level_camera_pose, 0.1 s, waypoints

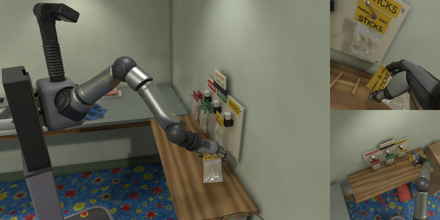R 164 574 832, 22 90 38, 97 -17 -17, 63, tips 13 1 105, 18 77 105, 3 77 105, -10 77 102. Base. Camera 688, -1 41 91, 100 2 0
R541643458522590538597483483063t500500500i500500500m500500500r500500500 B500500500

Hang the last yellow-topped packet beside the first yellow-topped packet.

R534632462545576546585478453049t500510500i500494501r500498500
